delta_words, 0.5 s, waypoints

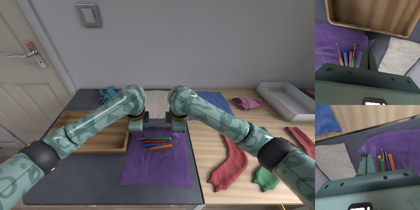R 75 446 348, 0 97 25, 1 25 -97, 2. L -77 444 347, 0 97 25, 0 -25 97, 2. Base. Head 0 42. Camera 501, 0 67 74, 100 0 0

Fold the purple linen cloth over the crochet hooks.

R up 10 near 20 tipaway 8 open 3 L up 10 near 25 tipaway 7 close 2 B500500500
